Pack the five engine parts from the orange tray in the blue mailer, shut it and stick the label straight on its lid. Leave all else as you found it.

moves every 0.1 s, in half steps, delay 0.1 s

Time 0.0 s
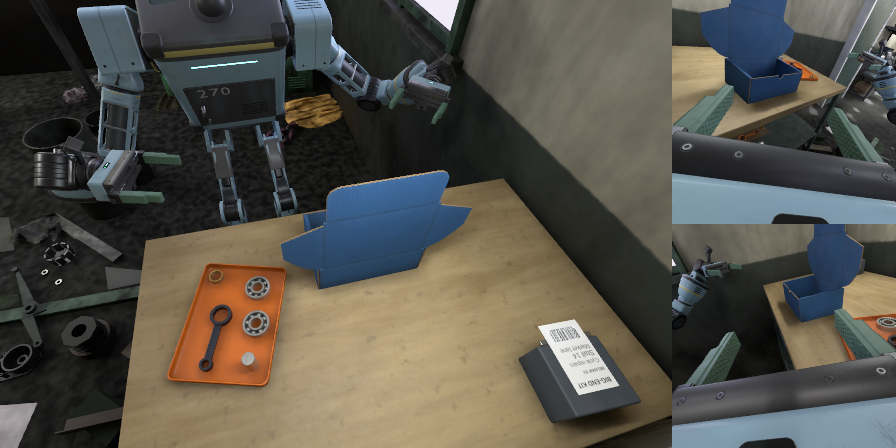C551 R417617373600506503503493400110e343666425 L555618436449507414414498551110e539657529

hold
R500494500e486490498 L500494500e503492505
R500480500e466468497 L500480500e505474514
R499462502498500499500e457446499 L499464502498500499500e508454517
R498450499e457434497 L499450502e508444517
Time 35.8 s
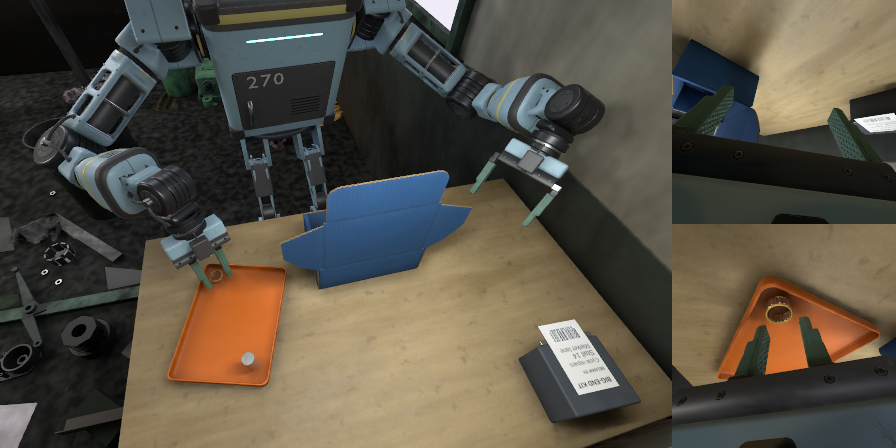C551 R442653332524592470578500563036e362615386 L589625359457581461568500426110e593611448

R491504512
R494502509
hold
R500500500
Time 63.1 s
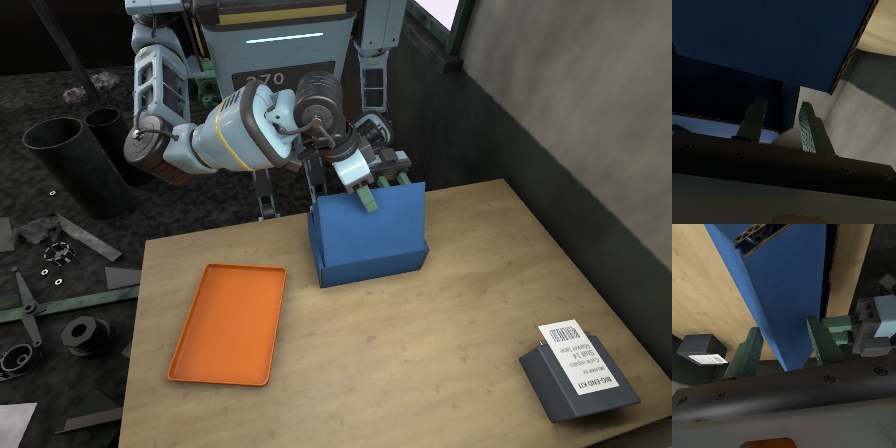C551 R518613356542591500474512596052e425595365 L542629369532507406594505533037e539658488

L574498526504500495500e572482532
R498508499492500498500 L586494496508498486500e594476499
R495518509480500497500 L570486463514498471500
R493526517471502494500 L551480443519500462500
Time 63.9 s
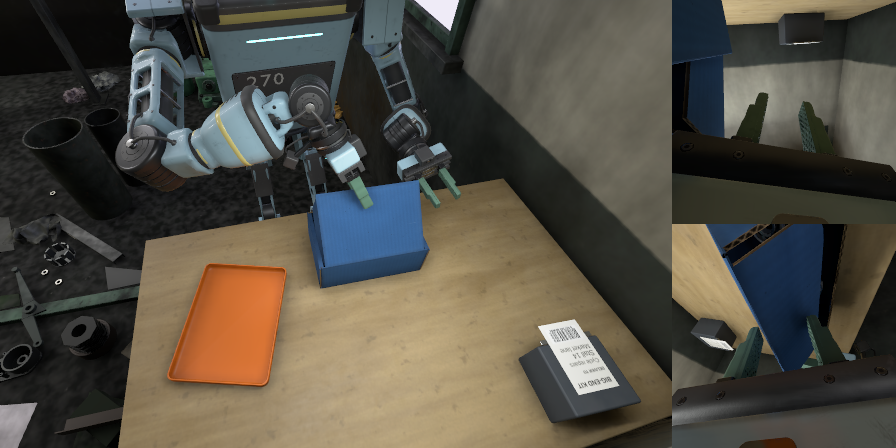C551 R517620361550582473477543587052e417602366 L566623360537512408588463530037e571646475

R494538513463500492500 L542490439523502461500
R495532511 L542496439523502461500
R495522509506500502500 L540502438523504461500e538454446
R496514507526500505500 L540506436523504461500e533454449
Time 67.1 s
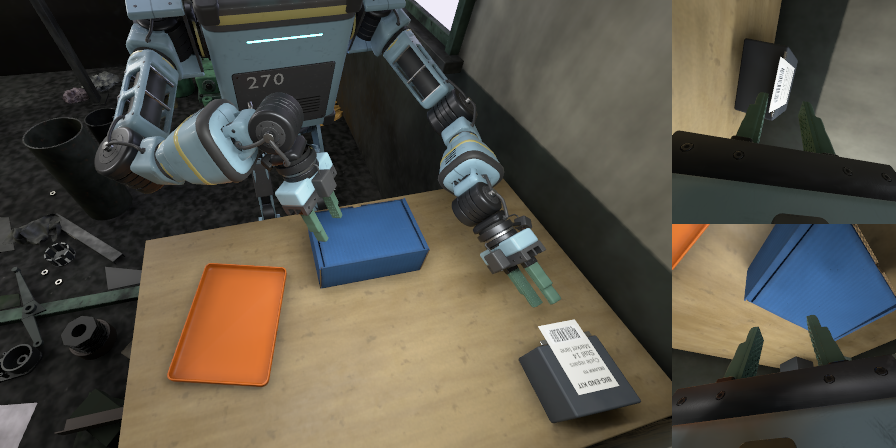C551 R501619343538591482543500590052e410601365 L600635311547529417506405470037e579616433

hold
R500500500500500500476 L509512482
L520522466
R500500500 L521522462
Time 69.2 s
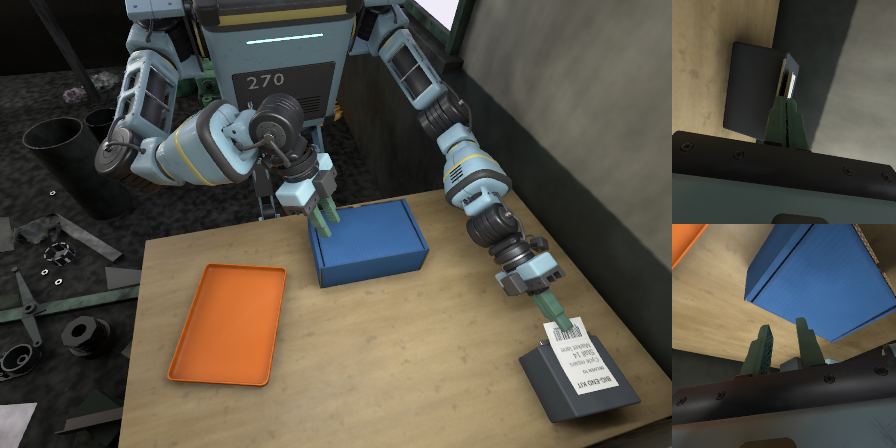C551 R501619343538591482543500590028e410601365 L605635301547529416505405470000e574612425

L456438548488500499500e548518552
L440446554488500499500
L427460555490498499500
L418478557
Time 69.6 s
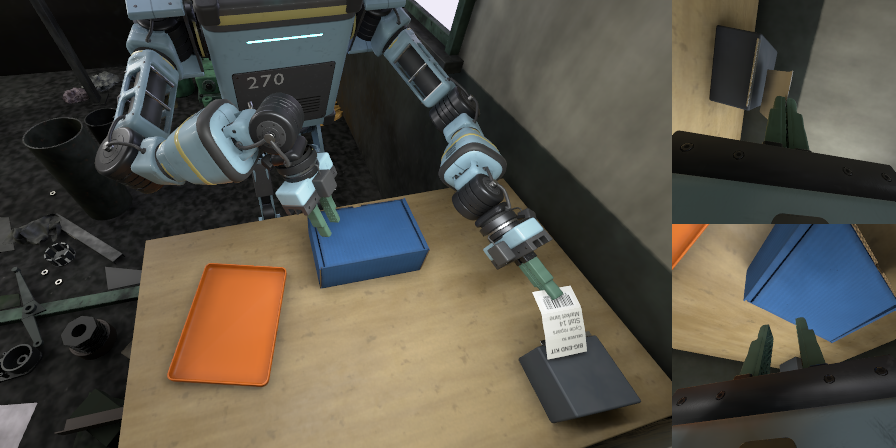C551 R501619343538591482543500590028e410601365 L596624310547522415504403477000e581615433

L416490558496500499500
L416498558
L414500557498498499500
L413500559e487526511
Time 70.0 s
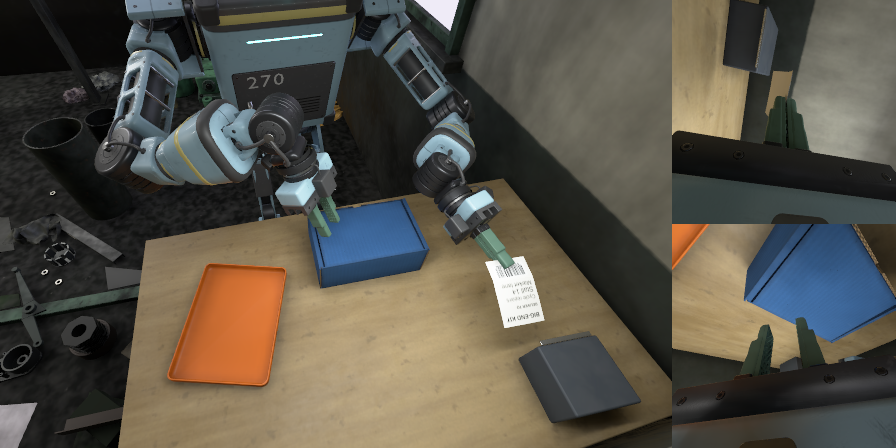C551 R501619343538591482543500590028e410601365 L578621323547519414504402480000e581622440

L411502559498498499500e483526508
L413500559e476528506
L414500557498498499500e470530502
L414502557e465530499
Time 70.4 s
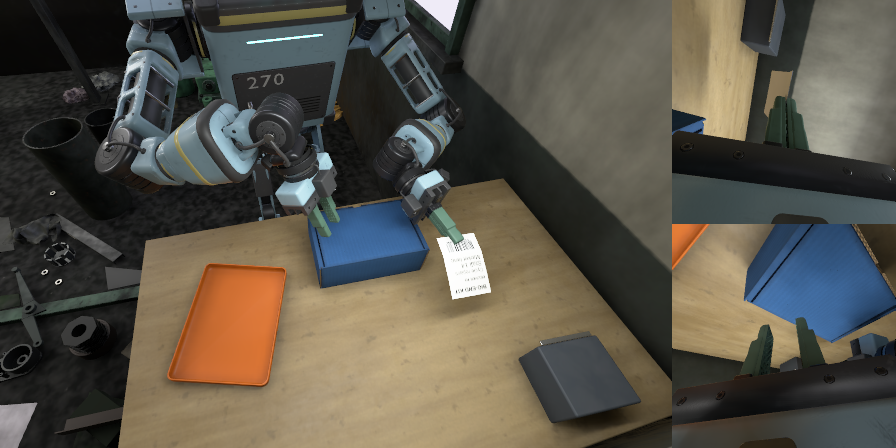C551 R501619343538591482543500590028e410601365 L559621336549518415504402481000e578628442

L411504559498498499500e461530498
L412504557e457530497
L414508557498500499500e454532496
L416512558e451532497
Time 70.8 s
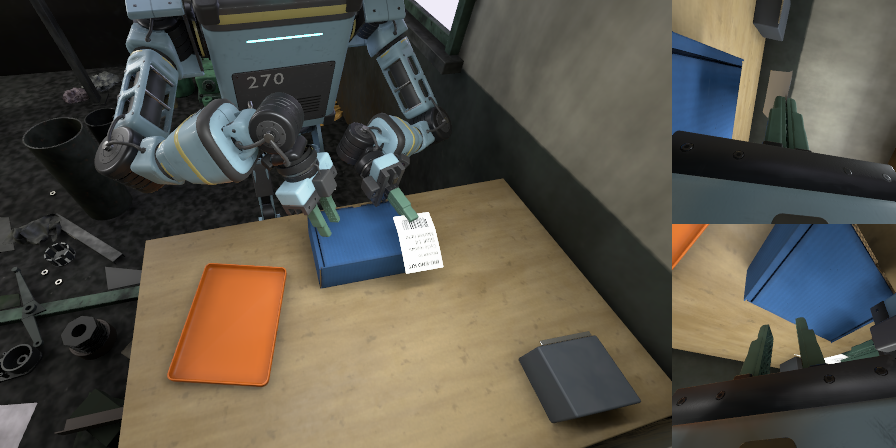C551 R501619343538591482543500590028e410600365 L539621349549517415503402482000e570634442

L419516555e447530496
L432514546e453522498
L449512534
L472506517
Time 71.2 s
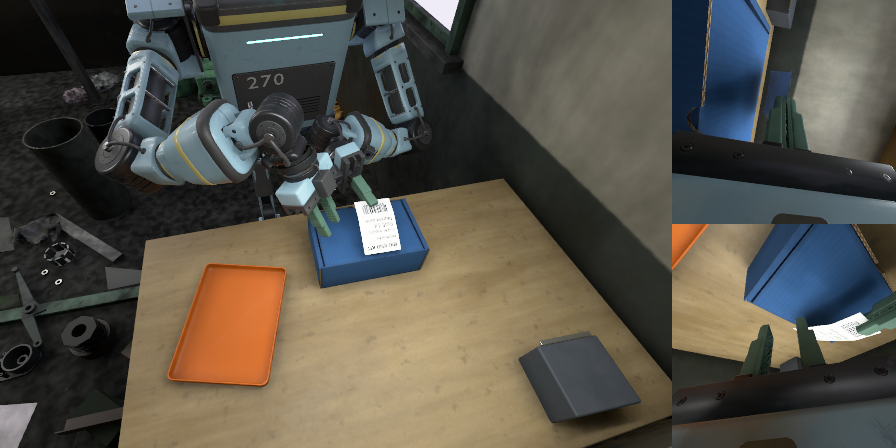C551 R501619343538591482543500590028e410601365 L522624360549517415503402483000e559640442

hold
hold
hold
R524508502 L503512503
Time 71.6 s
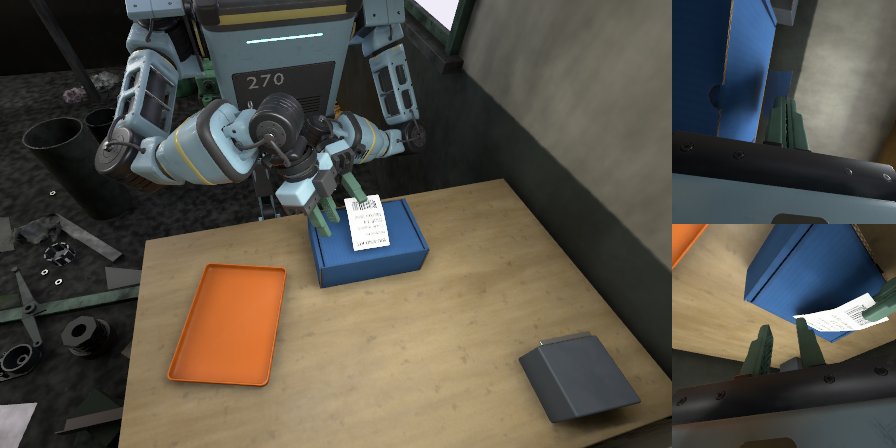C551 R501619343538591482543500590028e410600365 L518625363549517415503402483000e556641442

R548516507500504500500 L505526505500498500500
R560520508500506500500 L505530505
R560520508500506500500 L503526505
R558520508500506500500 L499526504
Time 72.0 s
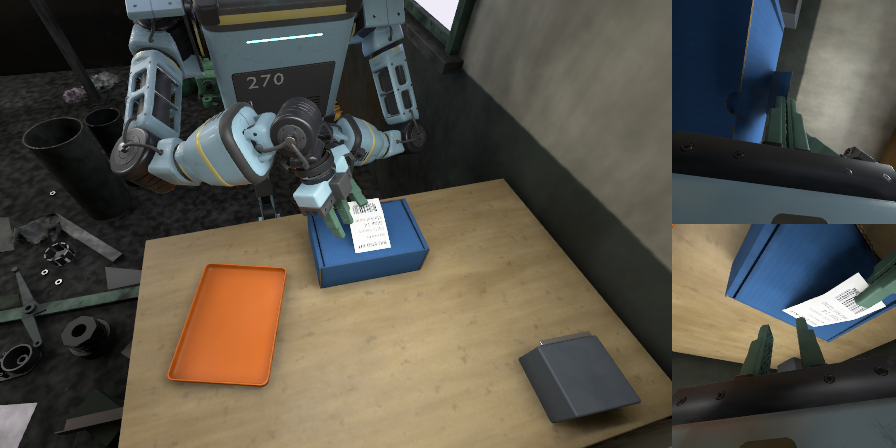C551 R509622344538591481545500589028e417601366 L519629363550516415503402483000e557643444

R556522509500504500500e547496509 L497524503
R544530506498504499500 L499514502
R530536504
R514536502500502500500
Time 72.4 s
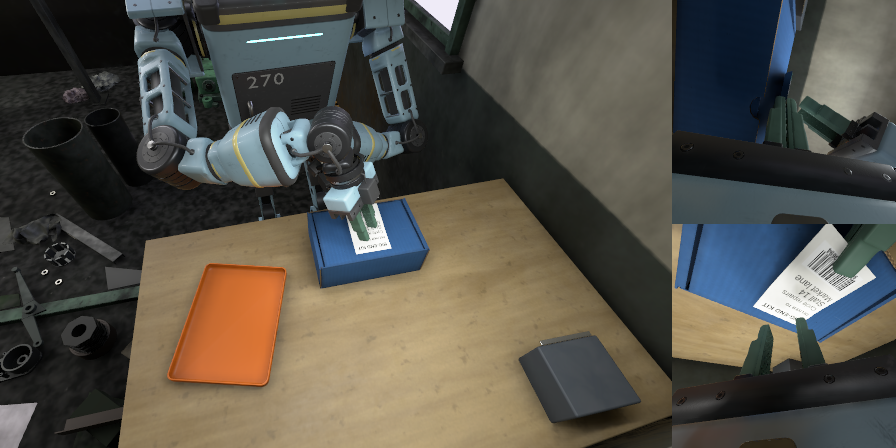C551 R521627346537591480548500587028e428601368 L519634364550516415503402483000e557644446

R504530501
R498524499
R498518499
hold
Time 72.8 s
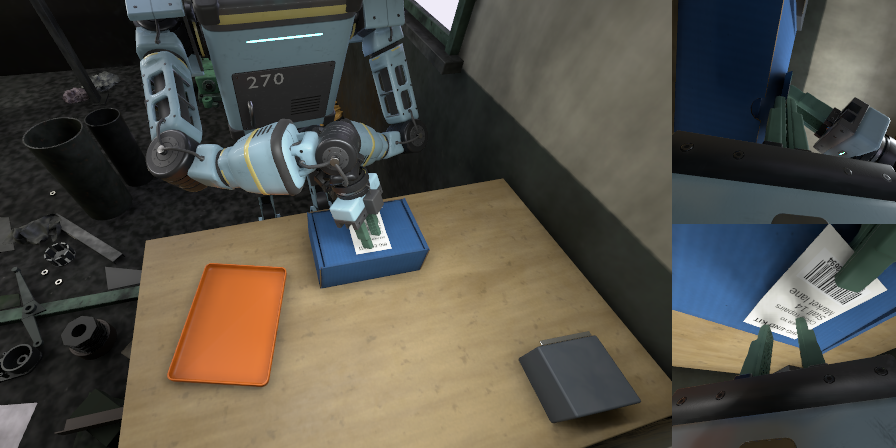C551 R523634346537591479549500587028e429604369 L519634364550516415503402483000e557644446

hold
R500504500 L500500500500500500513
hold
hold
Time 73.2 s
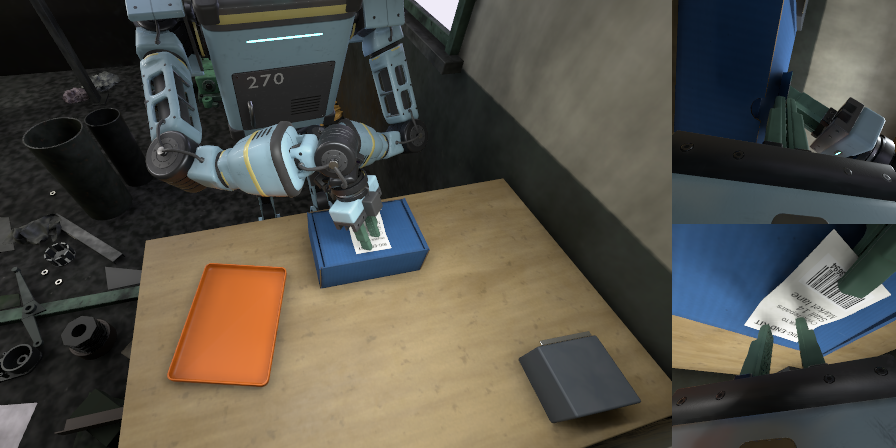C551 R523635346537591479549500587028e429605369 L519634364550517415503402483011e557644446

hold
L499500504
L491496516
L483490533e486514513
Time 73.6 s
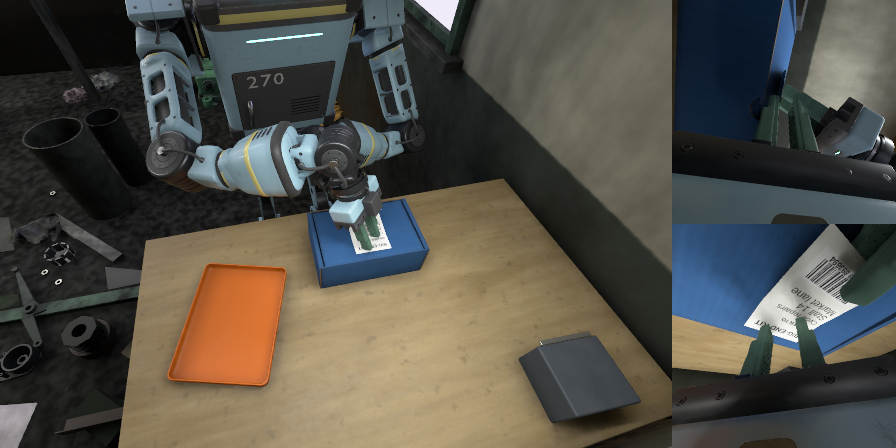C551 R523635346537591479549500587028e429605369 L519634364550516415503402483013e557644446

L490484537501500502500e482522526
L509482529505500504500e487524534
L541478511509500505500e506512531
R500500500 L568474496512500508500
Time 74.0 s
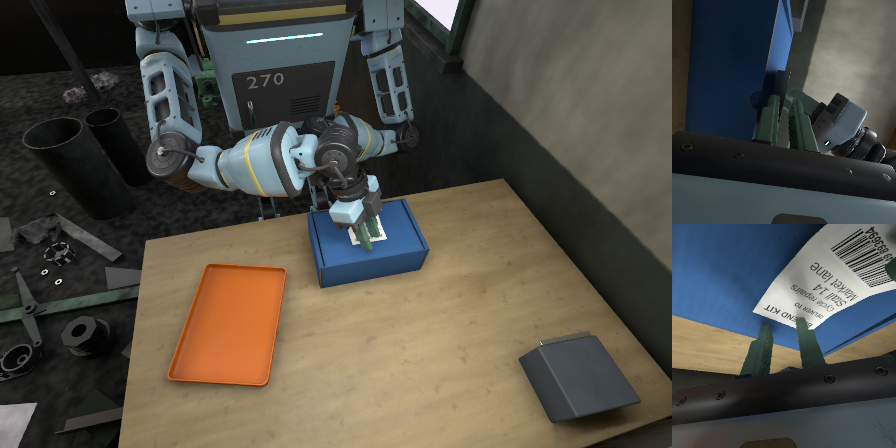C551 R523635346537591479549500587028e429605369 L518631371550519415505402481013e554648451

R500490500 L584472488514500508500
R500478506 L584472488514500508500
R497480526 L580472489514500508500
R492492545 L578472488514500508500
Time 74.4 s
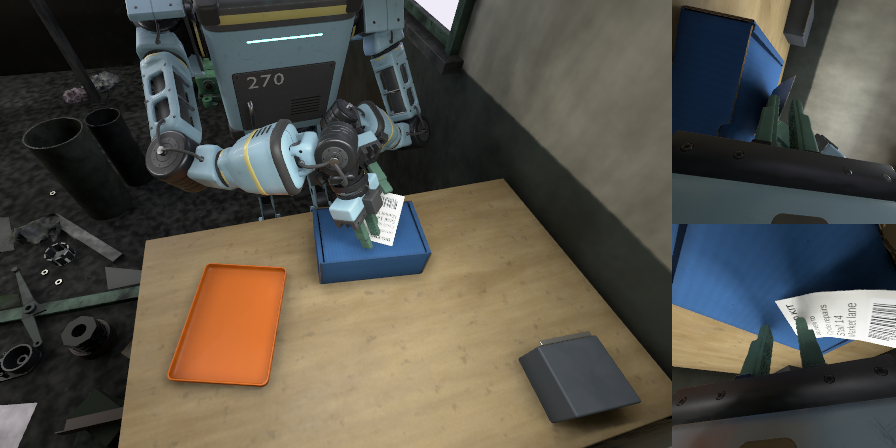C551 R523632347537591479549500587028e428604369 L536625369548532418511405470013e565644454

R493506542 L580472487514500508500
R497516526 L578474488514500508500
R497522510 L567478491511500507500
R499522502 L553482494509498505500
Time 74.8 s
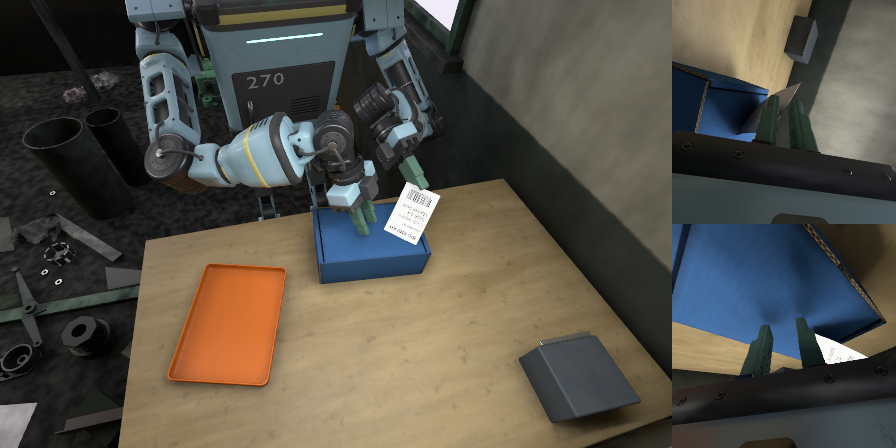C551 R521634354537591479549500587028e427607370 L552619367545542422517410461013e573639454

R500514500 L530490496
R499506502 L509496498502500501500
R499492502
R498476508
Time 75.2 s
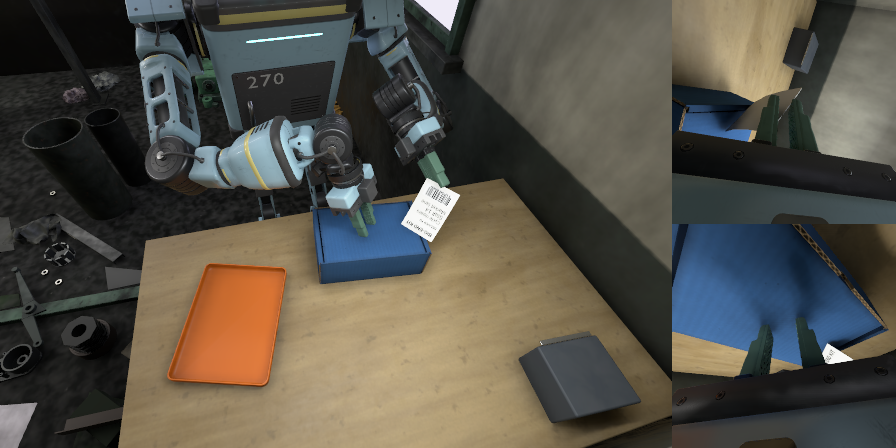C551 R521636355537590479549500587028e427608370 L559617366545547424519412457013e576636454

R497476528
R494490546e494500498
R493506542 L500500500e506496500
R495514526
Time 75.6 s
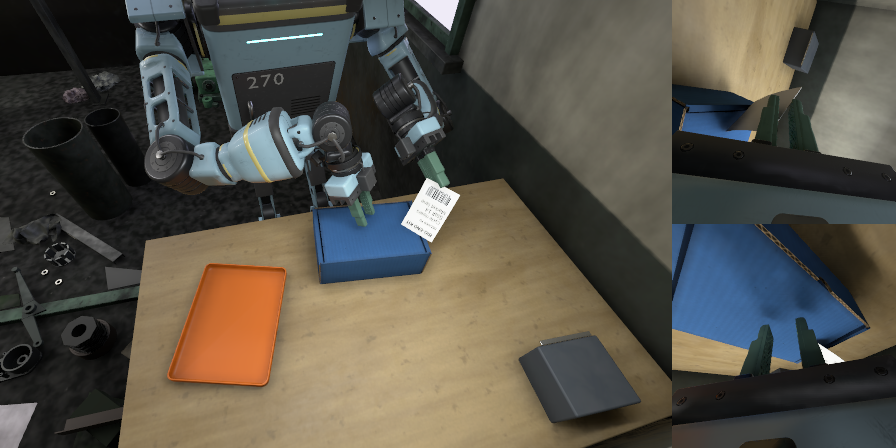C551 R520632360537591479549500587028e427607370 L559617366545547424519412457013e576636454

R497522512
R499522504
R500514500
hold
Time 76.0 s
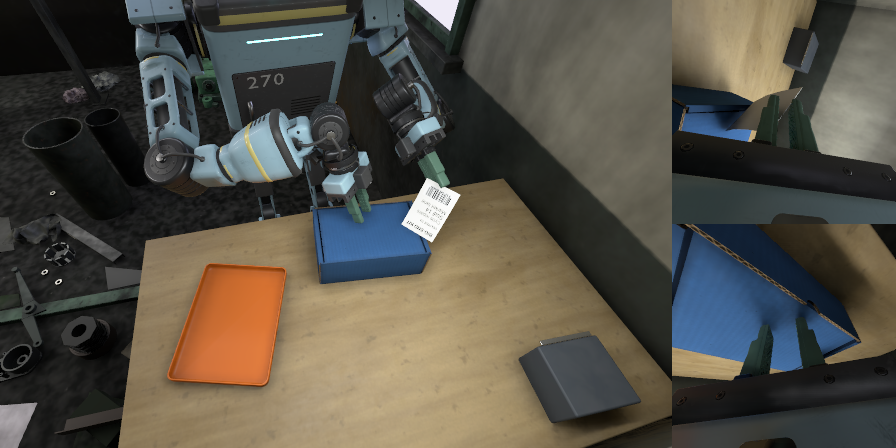C551 R519636364537591479549500587028e425610370 L559617366545547424519412457013e577635454

hold
hold
hold
L501502498
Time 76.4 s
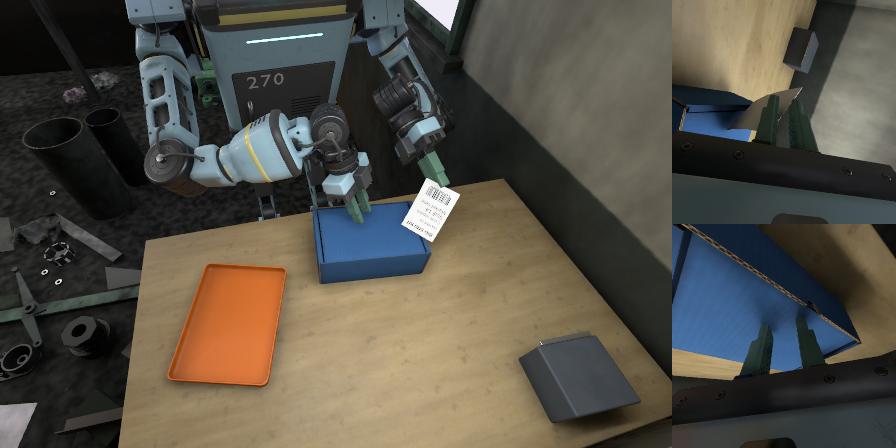C551 R519636364537590479549500587028e425610370 L559617366545547424519412457013e577635454

hold
hold
hold
R499484498502500501532 L501500498500500500540
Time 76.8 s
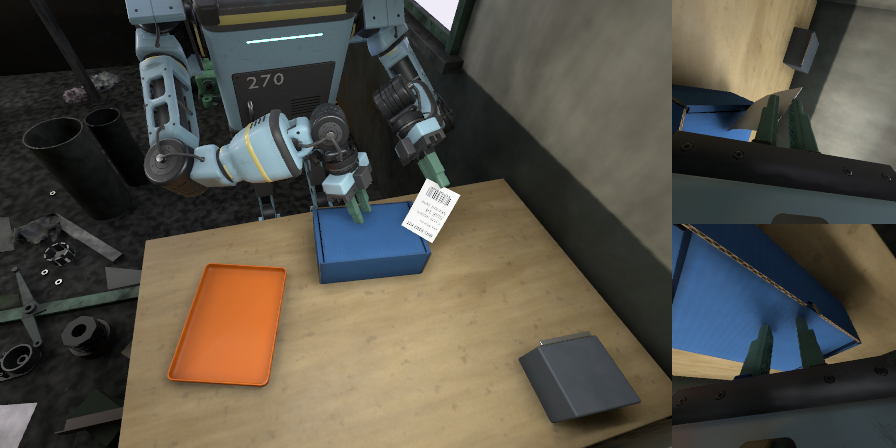C551 R519636364537590479549500587028e425610370 L559617366545547424519412457013e577635454

R495460496 L501500498500500500540
R478442488 L500500500500500500538
R460438481
R447440475
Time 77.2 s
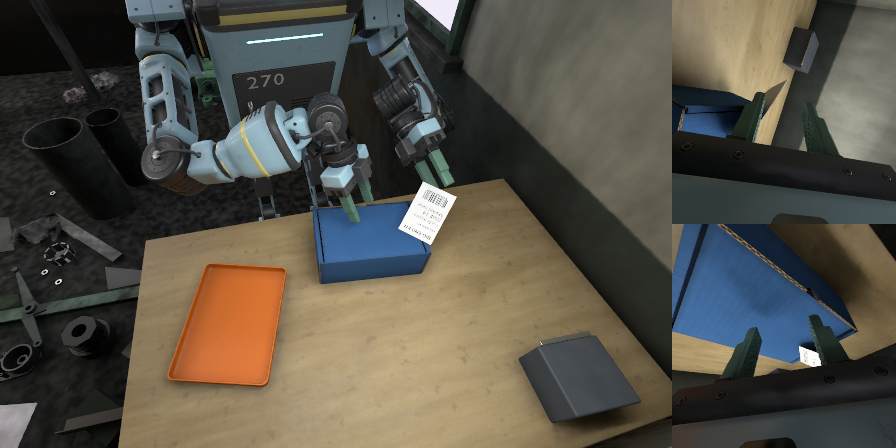C551 R516627362537591479549500587060e423605368 L559617366545547424519412457057e577635454

R441442472
R440446469
R442448470
R452458477
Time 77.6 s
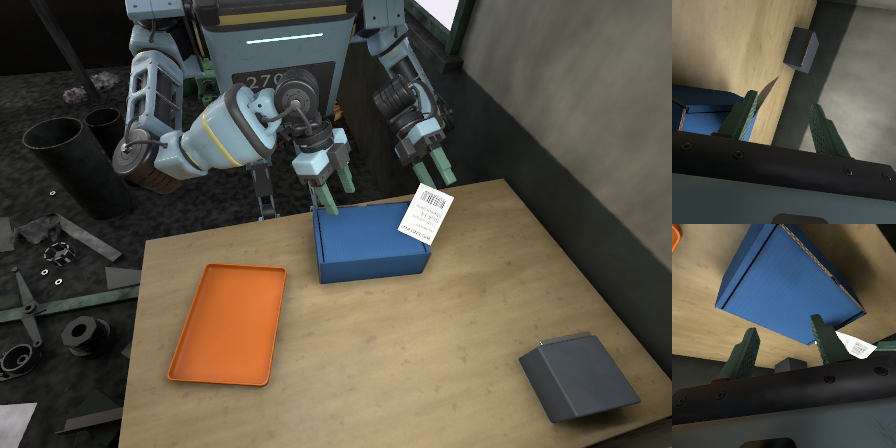C551 R503614356537591479549500587060e413600365 L559617366545547424519412457060e577635454

R467470485
R484486491
R497496497
hold
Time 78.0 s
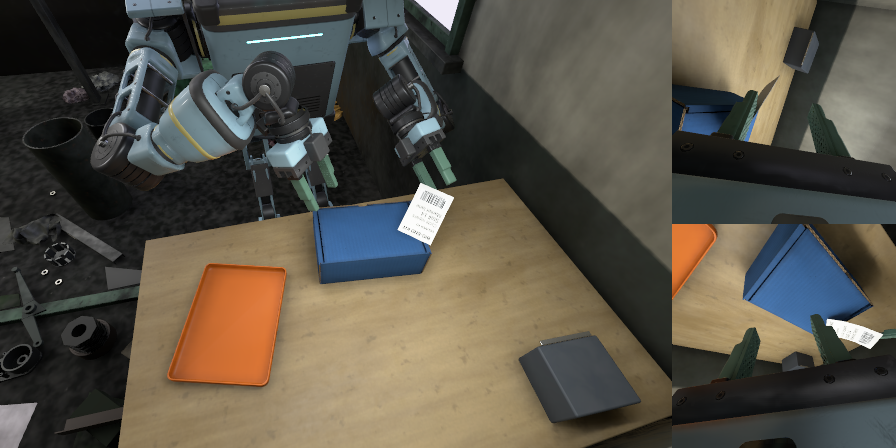C551 R497609353537591479549500587060e410598364 L559617366545547424519412457060e577635454

hold
hold
hold
L500498500
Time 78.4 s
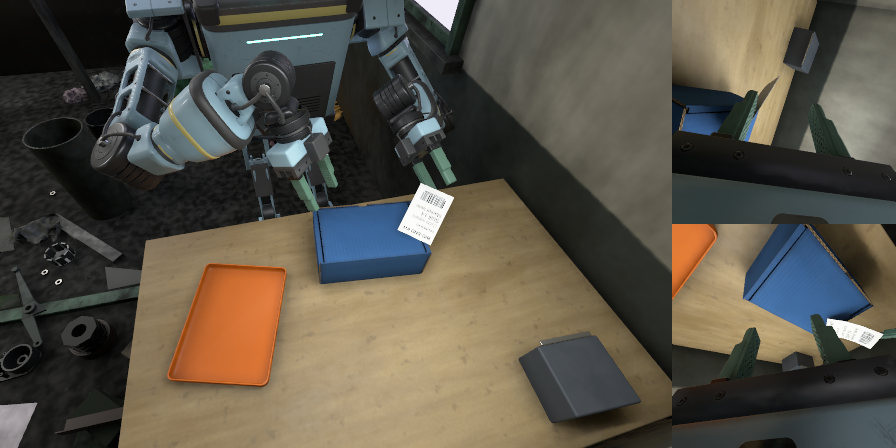C551 R497609353537591479549500587060e410598364 L559617366545547424519412457060e577635454

hold
hold
hold
L498500499502510501500
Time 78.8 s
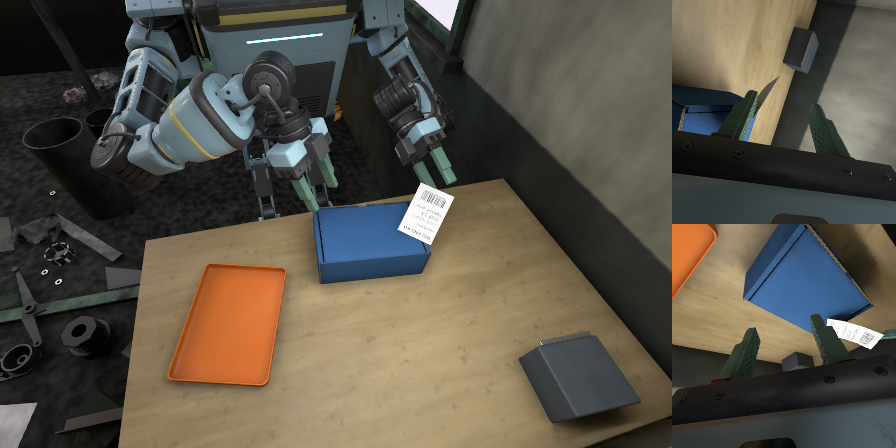C551 R497609353537591479549500587060e410598364 L559617366545547424519412457060e577635454

L497502497504520501500
L497504495506524502500
L497502495506526502500
L498502493506526502500
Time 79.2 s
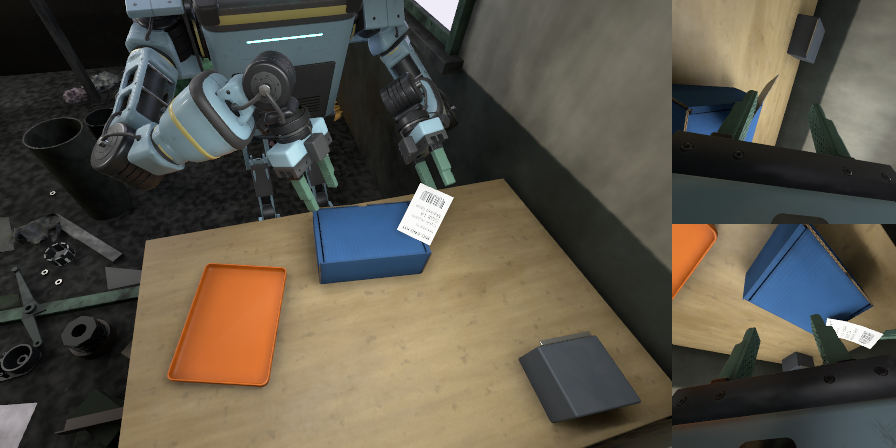C551 R497609353537591479549500587060e410598364 L559617365535549420514413453060e580634457

L496504493504526501500
L495504495504526501500
L495504495506526502500
L495504495506526502500
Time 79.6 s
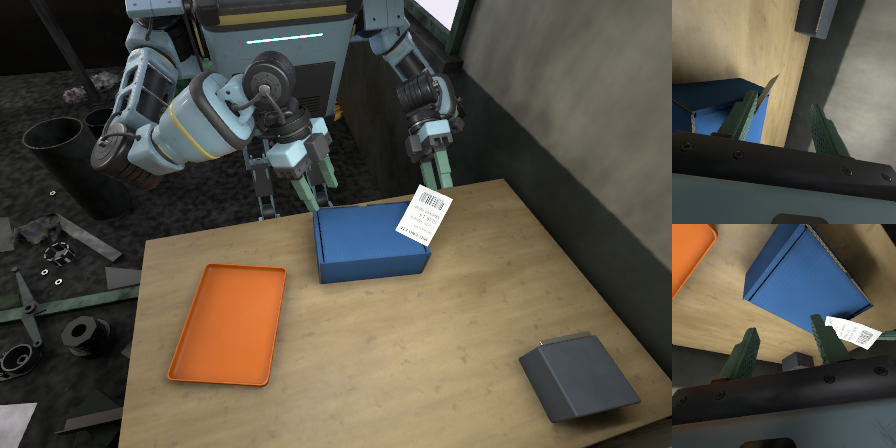C551 R497609353537591479549500587060e410598364 L558618364518553417505415447060e586631461

L495502495506526502500
L497502495506526502500
L497502497504526501500
L497502497504526501500
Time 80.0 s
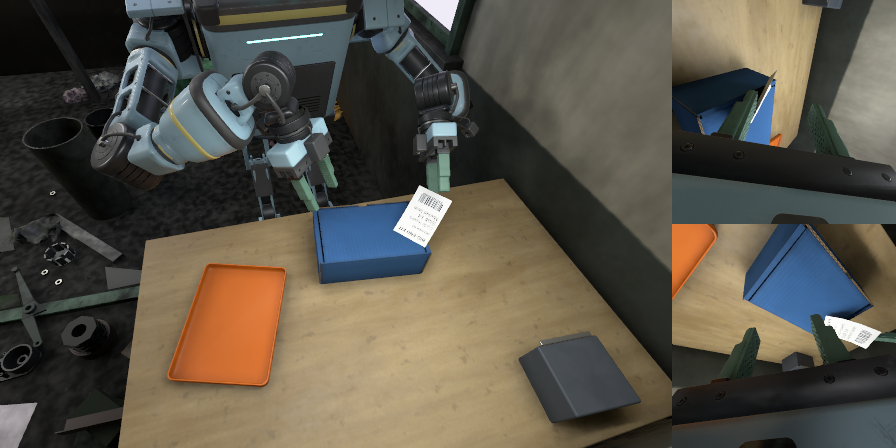C551 R497609353537591479549500587060e410598364 L557618362501556417495418444060e591626465

L497500497506524502500
L497500497506524502500
L494502498506526502500
L494502498506526502500
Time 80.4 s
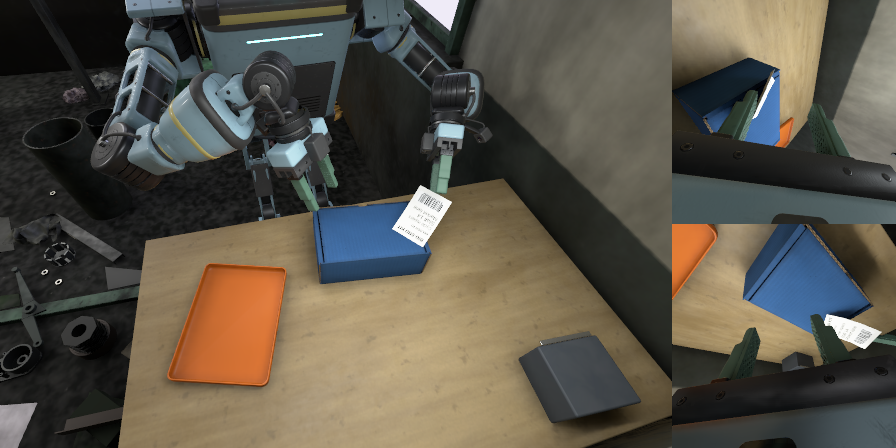C551 R497609353537591479549500587060e410598364 L556619362485559421485420442060e594622466

L496502499504526501500
L496500499504524501500
L496500499504522501500
hold
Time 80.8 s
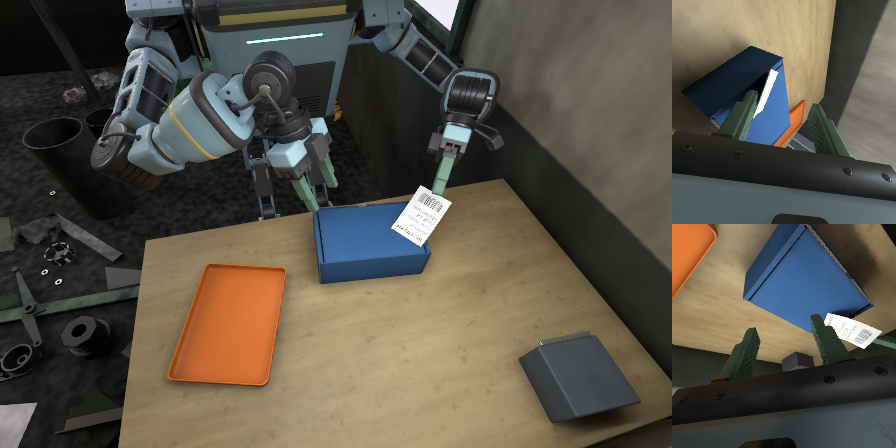C551 R497609353537591479549500587060e410598364 L555619361470562427475421444060e596619466

L500500500502504501500
L500500500
hold
hold
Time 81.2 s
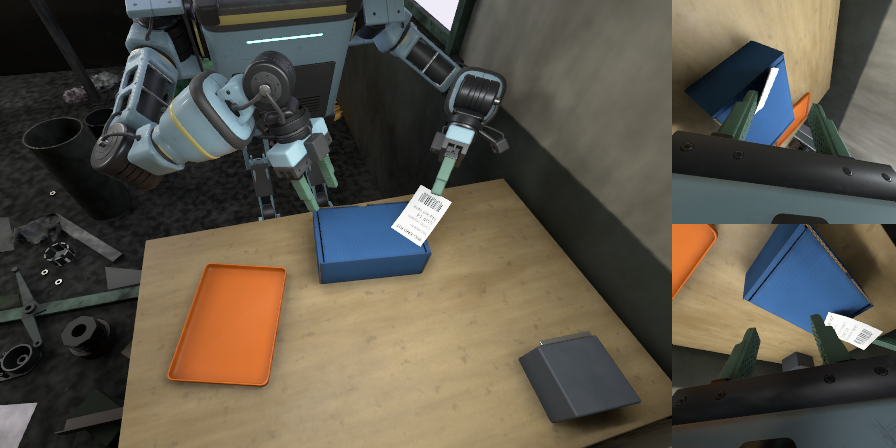C551 R497609353537591479549500587060e410598364 L555619361465563430472422444060e597618465

hold
L503508505500500500460
L505516512501500498460
L507518512500500500460
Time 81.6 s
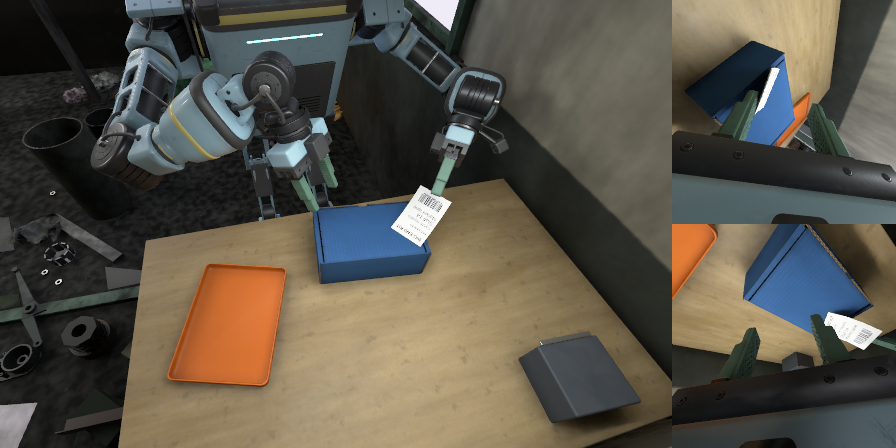C551 R497609353537591479549500587060e410598364 L555620362465563430472422444053e597618466

L506516510500500500462
L504510507
hold
hold
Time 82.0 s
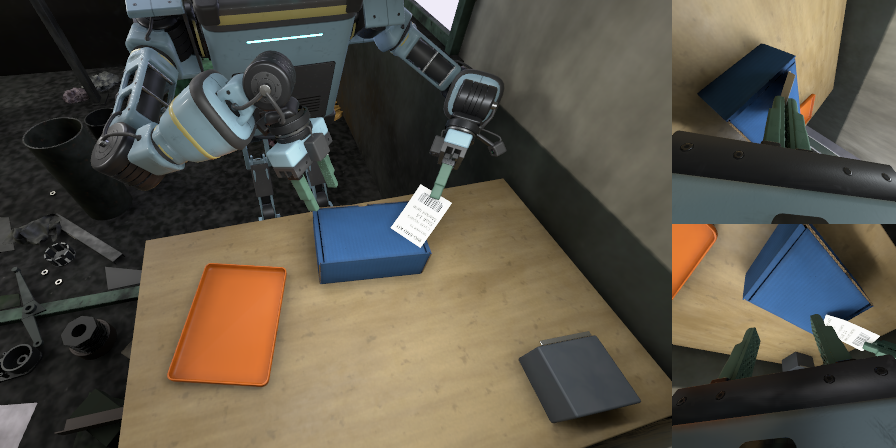C551 R497609353537591479549500587060e410598364 L556623364466563431471422444000e597618469

hold
R500500500500500500468 L490492499493488502500
L479484501486476505500
L471484500482472505500
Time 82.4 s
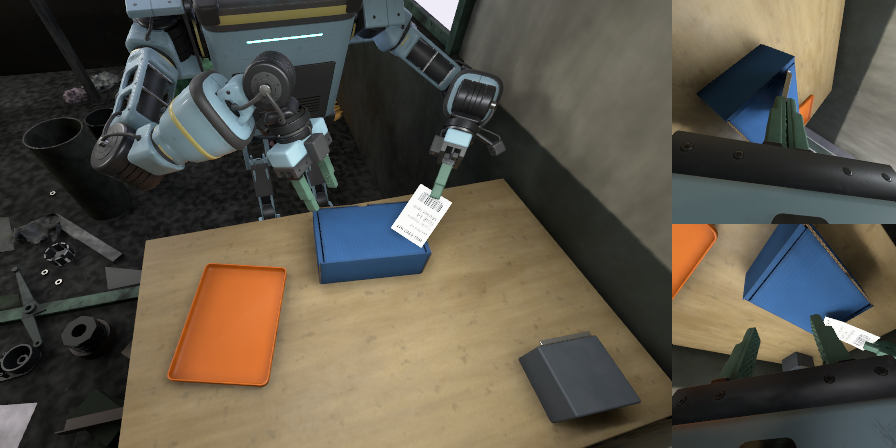C551 R497609353537591479549500587053e410598364 L555622364468562428474421444000e597619470

L465486499479470507500e465550501
L461490500480468505500
R501502498 L454494500481468503500
R504510495 L451498499479468501500
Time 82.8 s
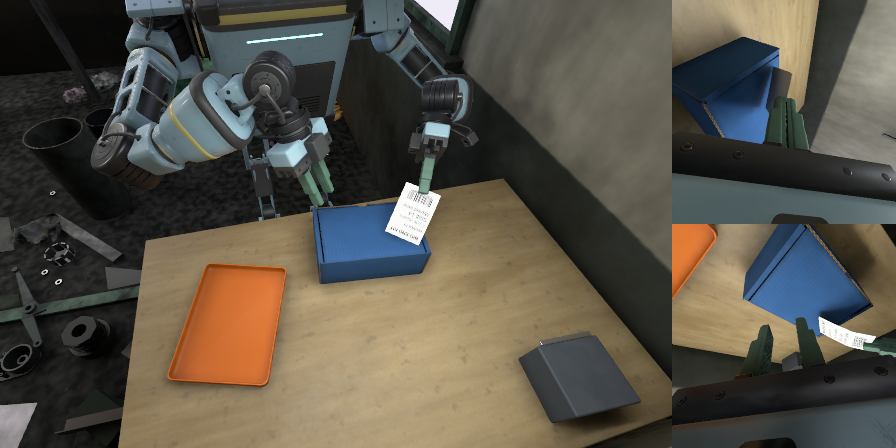C551 R497609353537591479549500587028e410598364 L548619364483549415489413452000e590629470

R508518488500502500500 L451500499477468500500
R511526482500504500500e499504502 L448504500478468498500
R512530478498506499500 L448506500480466499500
R513530476498506499500 L446512500480466497500
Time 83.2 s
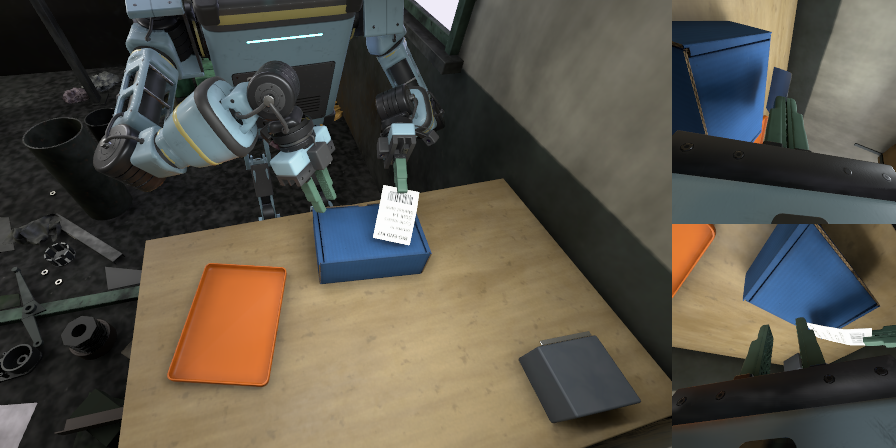C551 R499613350536591479550500586028e410598364 L537620364505535406499406465000e573644466

R512530480500504500500 L446518500481468495500
R511522484 L452520501481472495500
R508516488500502500500 L460520502485476494500
R504510493 L477512502491486495500
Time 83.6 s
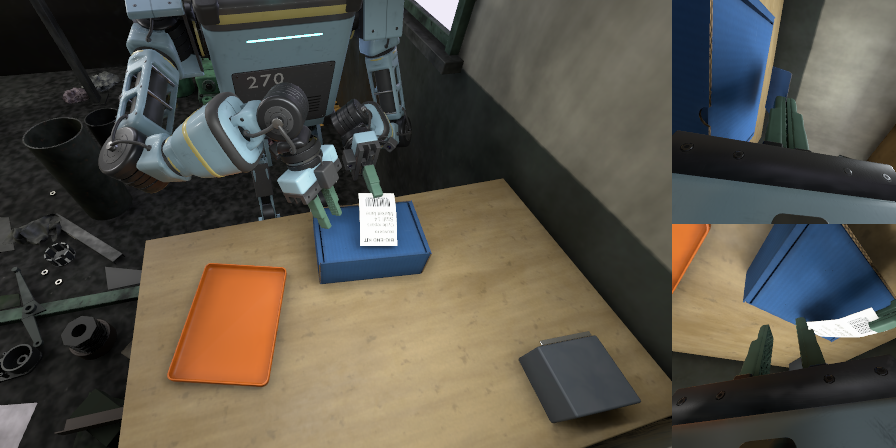C551 R502619346536591478553500585028e412600365 L525623364527521406503402479000e550654466

hold
hold
hold
hold
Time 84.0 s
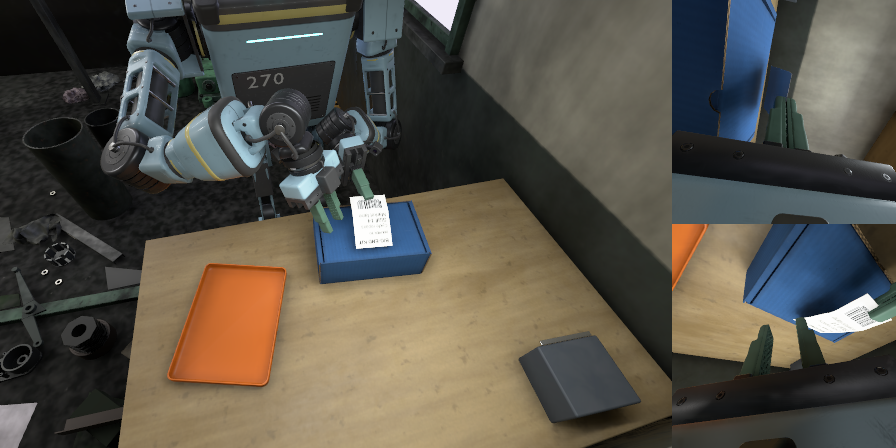C551 R502620345536591477554500584028e412601365 L522625364533517407502401483000e544656466

hold
R520506501 L500514500500498500500
R543514501 L501526502
R557516503 L501530504
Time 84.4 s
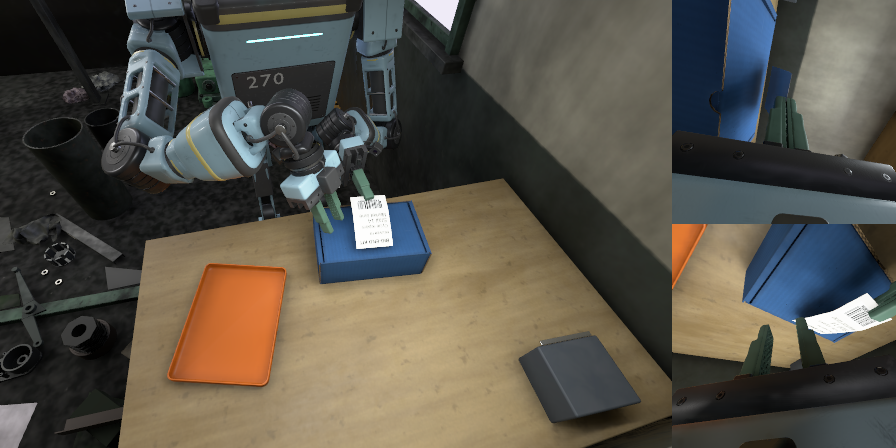C551 R504620345536591477554500584028e413601365 L522626364534517407502401483000e544656467

R557516503 L501526504
R557518503 L499524504
R555520503 L499520504
R547524502 L499514502
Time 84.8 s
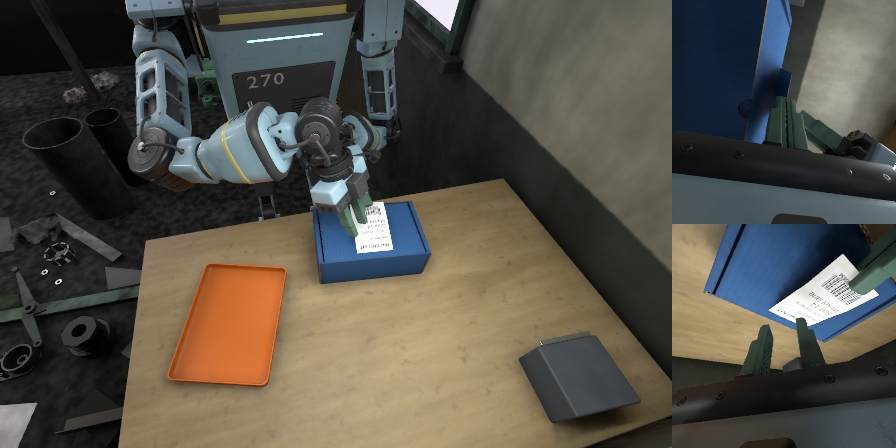C551 R516624346535591477554500584028e424601367 L522632365534517408502401483000e545656471

R534532503
R518536503
R506534500
R501526498
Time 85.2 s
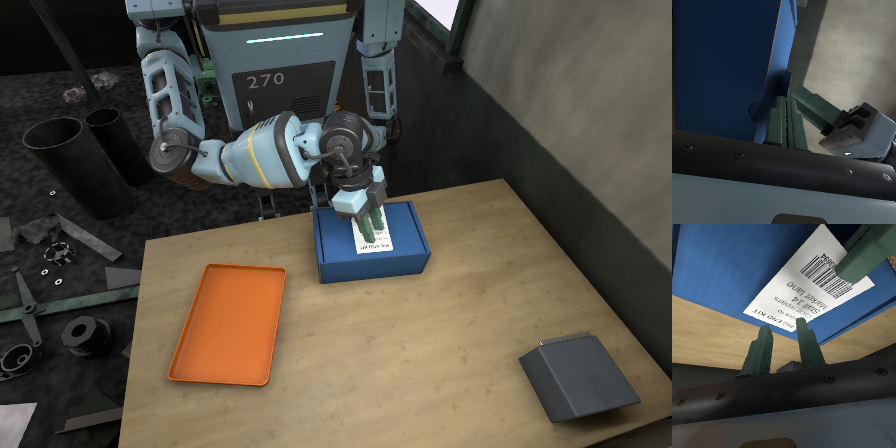C551 R524632347535591477554500584028e431604370 L522634365534517407502401483000e545657472

R500520500
R500514500
R500514500
R500516500
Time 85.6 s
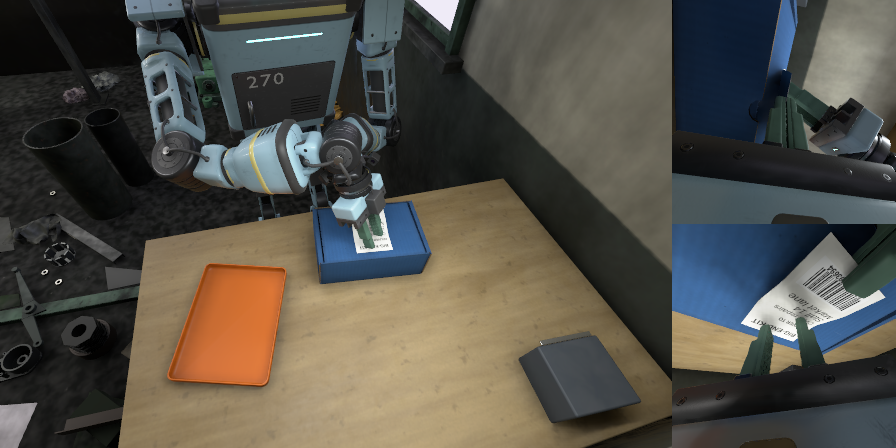C551 R524635346536590477554500584028e430606370 L522634365534517408502402483000e545656472

hold
hold
L500500500500500500500
hold
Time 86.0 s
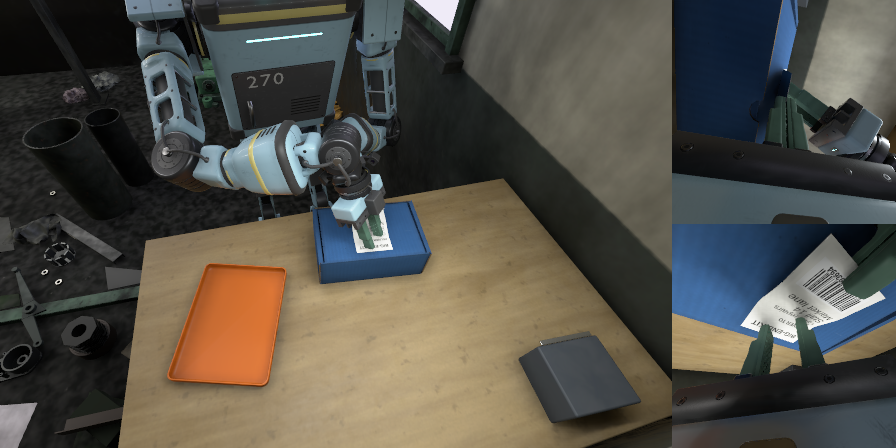C551 R524635346536590478554499584028e430606370 L522634365534517408502402483000e545656472

hold
hold
L501500498500500500500
hold
